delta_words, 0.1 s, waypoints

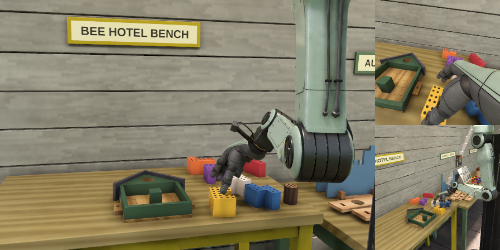R 107 366 1082, -47 88 -4, -8 0 100, 114, tips 20 -10 148, 30 122 150, 8 123 150, -14 49 79. Base. Camera 460, 0 18 98, 100 -2 0

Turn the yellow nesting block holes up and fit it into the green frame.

R right 1 down 31 away 2 tipaway 0 close 8t500506500i500494500m500495500r500500500 B501500501
